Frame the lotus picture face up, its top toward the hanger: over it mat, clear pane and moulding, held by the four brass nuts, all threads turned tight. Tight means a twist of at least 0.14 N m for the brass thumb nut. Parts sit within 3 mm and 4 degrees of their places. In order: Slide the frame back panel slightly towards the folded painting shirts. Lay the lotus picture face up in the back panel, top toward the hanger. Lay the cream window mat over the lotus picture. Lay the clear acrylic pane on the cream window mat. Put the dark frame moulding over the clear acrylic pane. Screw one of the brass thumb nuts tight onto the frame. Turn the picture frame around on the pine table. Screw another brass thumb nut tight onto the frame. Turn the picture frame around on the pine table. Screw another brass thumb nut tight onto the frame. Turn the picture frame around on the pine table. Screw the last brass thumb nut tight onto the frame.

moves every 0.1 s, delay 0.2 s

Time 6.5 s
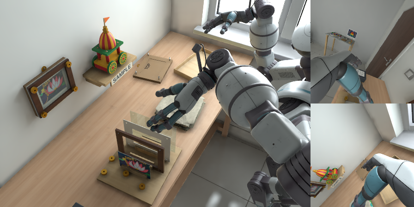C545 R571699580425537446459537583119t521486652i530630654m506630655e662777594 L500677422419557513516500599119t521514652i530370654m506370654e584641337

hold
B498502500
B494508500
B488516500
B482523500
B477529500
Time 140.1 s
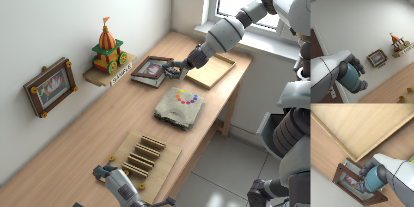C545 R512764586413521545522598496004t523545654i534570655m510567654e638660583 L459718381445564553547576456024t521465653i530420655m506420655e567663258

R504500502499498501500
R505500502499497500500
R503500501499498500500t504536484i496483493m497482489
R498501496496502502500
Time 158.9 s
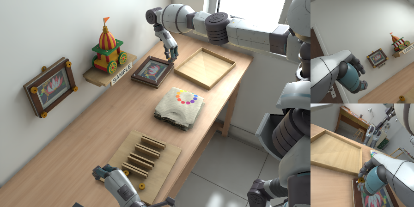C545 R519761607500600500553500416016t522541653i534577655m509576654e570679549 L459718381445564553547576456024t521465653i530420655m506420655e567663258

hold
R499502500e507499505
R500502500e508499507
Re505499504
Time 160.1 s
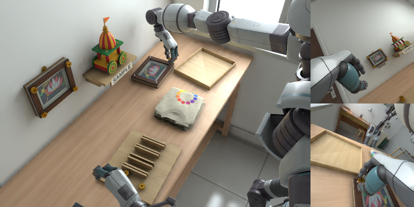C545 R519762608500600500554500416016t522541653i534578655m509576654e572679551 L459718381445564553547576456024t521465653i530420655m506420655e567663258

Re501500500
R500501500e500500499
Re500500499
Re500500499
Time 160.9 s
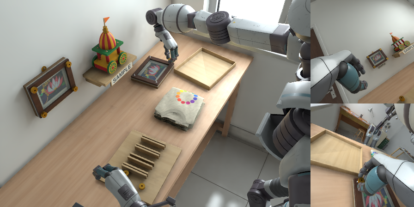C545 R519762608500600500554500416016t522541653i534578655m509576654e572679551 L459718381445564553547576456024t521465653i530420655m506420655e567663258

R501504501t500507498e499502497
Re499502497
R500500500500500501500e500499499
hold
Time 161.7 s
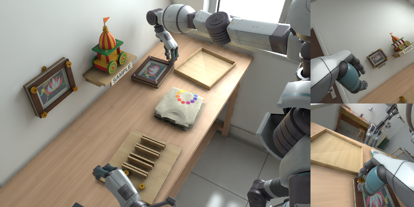C545 R519763608499600500554500416016t522541653i534577655m509576654e572680550 L459718381445564553547577456024t521465653i530420655m506420655e567663258

R501500500500506500500e511495511
R502499501500511500500
R502500500500515500500m500497498
R501499500500517500500
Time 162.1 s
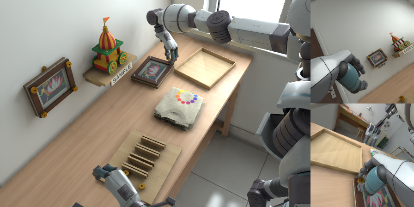C545 R519763608499600500550501414016t522541653i534577655m509576654e574679552 L459718381445564553547577456024t521465653i530420655m506420655e567663258

R501499500500518500500t501509498i499495499m500496498
R501499500500519500500t501510498
R502499500499519500500m499495498
R502499500499518501500t501510497i499494498
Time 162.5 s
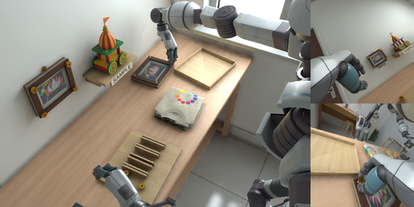C545 R520763608500600501529501404016t522541653i534577655m509576653e582676560 L459718381445564553547577456024t521465653i530420655m506420655e567663258

R502500500499517501500
R502499500500513501500
R501500500500508501500
hold
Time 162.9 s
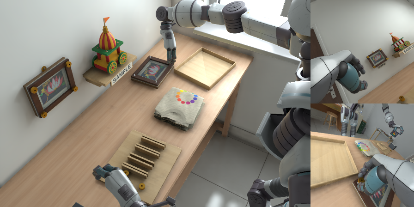C545 R520763608501600501502501400015t522541653i534577655m508575653e594675567 L459718381445564553547577456024t521465653i530420655m506420655e567663258

R500500499499501500500t501506498i499496499m500498499
hold
R500500500
hold
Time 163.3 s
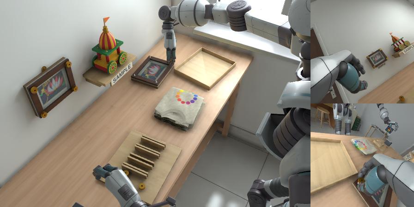C545 R520763608500600500495500400015t522541653i534577655m508575653e597674569 L459718381445564553547577456024t521465653i530420655m506420655e567663258

hold
hold
hold
R501502500
R501504500
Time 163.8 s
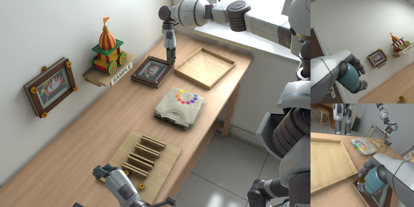C545 R520763608500600500495500400015t522541652i534577655m508575653e597674569 L459718381445564553547576456024t521465653i530420655m506420655e567663258

R500505500
R499504500
R500503500
R500502501
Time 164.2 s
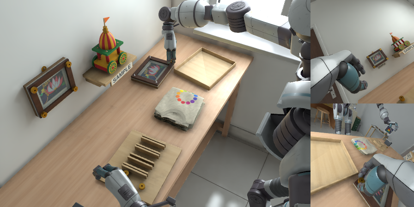C545 R521764608500600500495500400015t522541652i534577655m508575653e597675569 L459718381445564553547576456024t521465653i530420655m506420655e567663258

R500502501
R500502500
R500502499
hold
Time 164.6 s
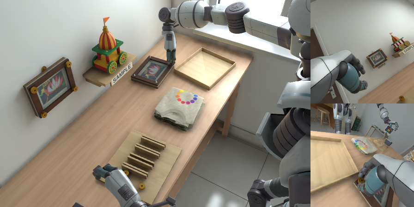C545 R521766608501600500495500400015t522541652i534577655m508575653e596676568 L459718381445564553547576456024t521465653i530420655m506420655e567663258

hold
R500501500
R500502500
hold
Rt500508498m501498500
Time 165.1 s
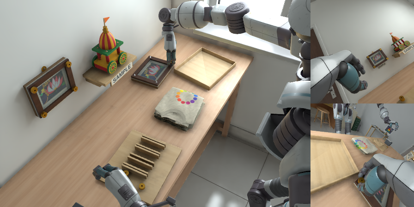C545 R521766608500600500495500400015t522540652i534577655m508575653e596677568 L459718381445564553547577456024t521465653i530420655m506420655e567663258

Rt500509498i499495499
Rt500510498
R500502500501501500500t501513497i498493498m500496499e503496502
R501501499501506500500t502519494i498490497m499493497e512494508
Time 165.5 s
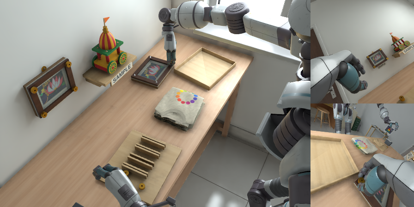C545 R521766608500600500495500400015t522541652i534577655m509575654e596677568 L459718381445564553547577456024t521465653i530420655m506420655e567663258

R501501499500514500500t502519494m499492497
R502501500500531500500t502520494i498489497
R501501500500546501500m500492497e570487528
R503501500500554501500t503520493
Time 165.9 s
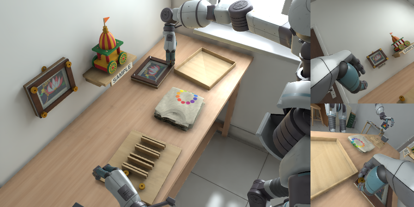C545 R521766607501600501480501402014t521541653i534577655m509575653e600675570 L459718381445564553547577456024t521465653i530420655m506420655e567663258

R503501499500554502500t503519494e571482520
R502501499500547502500t503518495i498490497m500493498
R501501499500540502500t502517495
R500502499500536501500t502516495i498491497m500494498e529480505
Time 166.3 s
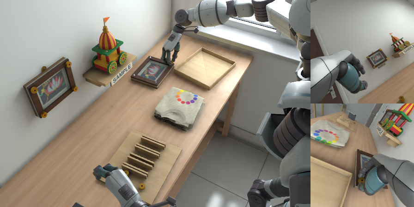C545 R521766608502600501419502441014t521542653i534577655m509575653e628669581 L459718381444564553547577456024t521465653i530420655m506420655e567663258

R500502500501530501500t502515495i498492497m500495498
R500502500501522501500t502513496i499493498m500496498
R501502500500518501500
R501502500500516500500t502515495m500495498e496479501
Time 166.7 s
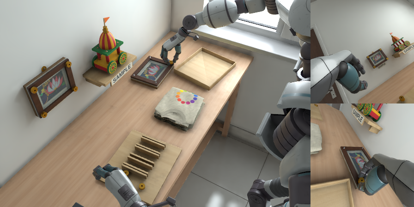C545 R521766607501600501401501485014t521541653i534577655m509575654e640660583 L459718381445564553547577456024t521465653i530420655m506420655e567663258

R500502500501516500500t502516495i498491497m500494498
R500502500501516500500t502516495i498490497
R500502500500516500500t502517495m499493498
R501502501500515499500
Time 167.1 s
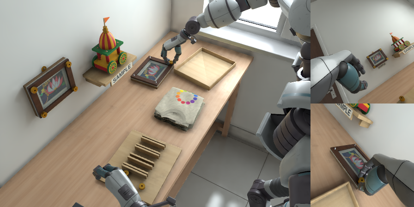C545 R521766607500600500400500509014t521541653i534577655m509575654e639651584 L459718381444564553547577456024t521465653i530420655m506420655e567663258

R501502501500513499500e478472495
R501502501501512499500e489486497
R501502500501512499500
R501502501501513500500
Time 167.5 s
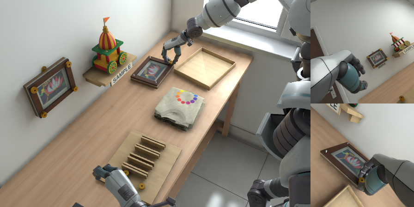C545 R521766607500600500404500529014t521542653i534577655m508575654e632639582 L459718381445564553547577456024t521465653i530420655m506420655e567663258

R500502501500513500500t503515495i498491497m500494497e516522504
R500502501500512500500
R500502501501512499500m500495498e509519502
R500501501501513499500t502517495i498490497m500494498
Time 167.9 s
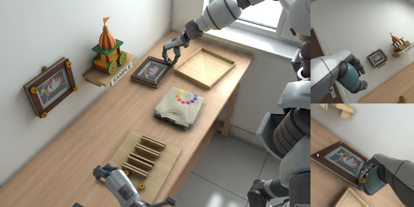C545 R521766607500600500411500546014t522541653i534577655m508575653e635643583 L459718381445564553547576456024t521465653i530420655m506420655e567663258

R500502501500522500500t502519494i498489497m500493498e508525501
R500501501501534500500
R500501501501544500500
R499501501501550500500t503518494i498490497e467513495
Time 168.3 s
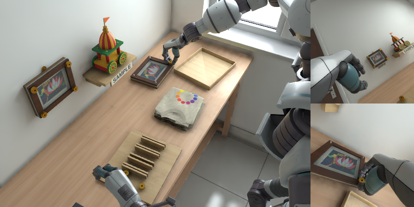C545 R521766607500600499427501569014t522542653i534577655m509575654e639651584 L459718381445564553547576456024t521465653i530420655m506420655e567663258

R498501501501554499500t503517495m500494498
R498501501501556499500t502516495i498491497e448511490
R499502500501557498500t502515495m500495497
R500501500501556498500m500495498e446515484
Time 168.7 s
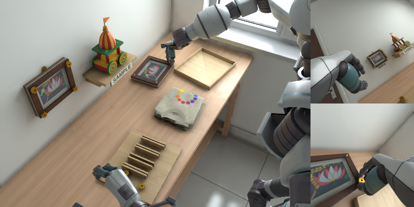C545 R521766607499600499492500600014t522541653i534577655m509575654e629658582 L459718381445564553547577456024t521465653i530420655m506420655e567663258

R500501500500556498500i498492497e447515481
R499500500500556498500t502517495i498491497e448514479
R499500500500554498500t502518494i498490497m500494497
R499500500500545499500t503519494i498489497m500493497
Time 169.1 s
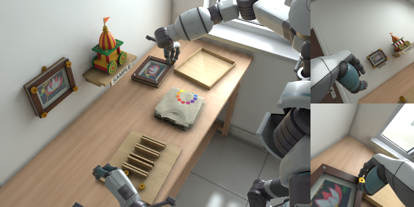C545 R521766607499600500567501574014t522541653i534577655m509575654e608663576 L459718381445564553547576456024t521465653i530420655m506420655e567663258

R500500500500533499500e475513486
R500500499500517499500
R500500499
Rt502517495
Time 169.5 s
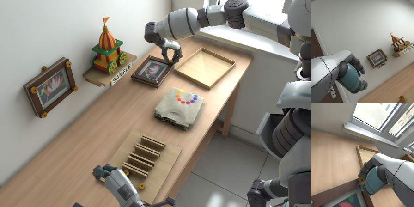C545 R520766607500600501597500525014t522542653i534577655m509575654e594670568 L459718381445564553547576456024t521465653i530420655m506420655e567663258

Rt501512497i499492498m500496499
Rt501508498i499495498m500497499
Rt500502500i500499500m500499500
Rt500500499i499500500m500500499
Ri500501500m500501500
R500501501500499500500t500500499
R500501500500497500500t500499500i500501500m500501500
R500500500500494500500t500497500i500504500m500504500
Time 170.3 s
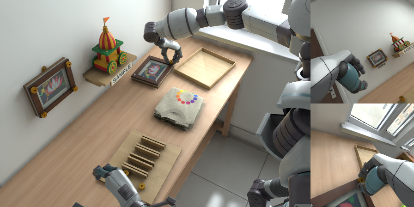C545 R521766607500600500597500524017t522540653i534579655m509576654e593670568 L459718381445564553547577456024t521465653i530420655m506420655e567663258

R501500500500489500500t500491500i499508499m500509500
R501500500500479500500t500490500i499508499m500512500
R500501500500464500500t500493501i500504500m500507501e524484513
R500500500500452500500m500502501
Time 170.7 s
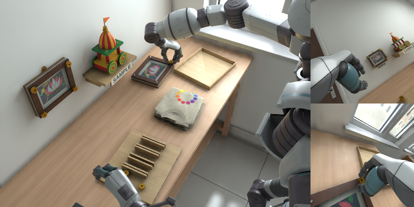C545 R521766607500600501595499532025t522536653i534582655m509580654e594669569 L459718381445564553547577456024t521465653i530420655m506420655e567663258

R501499499499446500500e541478519
R502501498499445500500m500499500
R501500499499445501500e549482517
R501500500499445501500
